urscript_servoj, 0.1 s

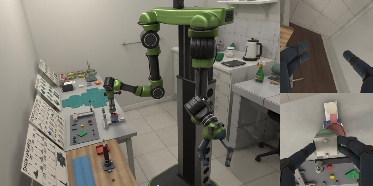R joints 31 -10 122 -41 -101 -110, 312 -444 926, 0 -1 -100, 39 92 -1, 41, tips 0 -28 145, 12 27 147, -12 32 147. L joints 36 -4 134 -45 -78 -108, 388 562 1093, 41 46 -79, -38 87 31, 67, tips 0 42 145, 12 -42 147, -12 -41 147. Torso joints 692. Base. Camera 986 983 1705, -50 -77 -40, -81 58 -8
servoj([0.5436, -0.1819, 2.1293, -0.7146, -1.7588, -1.9251]) # right
rq_move(172) # right
set_thumb([0.000, -0.028, 0.145]) # right
set_index([0.012, 0.027, 0.147]) # right
set_middle([-0.012, 0.032, 0.147]) # right
servoj([0.6327, -0.0686, 2.3358, -0.7831, -1.3692, -1.8860]) # left
rq_move(120) # left
set_thumb([0.000, 0.042, 0.145]) # left
set_index([0.012, -0.042, 0.147]) # left
set_middle([-0.012, -0.041, 0.147]) # left
set_torso([0.692])
set_base([0.000, 0.000, 0.0000])

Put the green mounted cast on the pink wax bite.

servoj([0.4829, -0.2156, 2.1333, -0.7049, -1.7564, -1.8840]) # right
rq_move(202) # right
set_thumb([0.000, -0.011, 0.139]) # right
set_index([0.012, 0.013, 0.143]) # right
set_middle([-0.012, 0.017, 0.143]) # right
servoj([0.6320, -0.0679, 2.3349, -0.7828, -1.3696, -1.8858]) # left
rq_move(119) # left
set_middle([-0.012, -0.042, 0.147]) # left
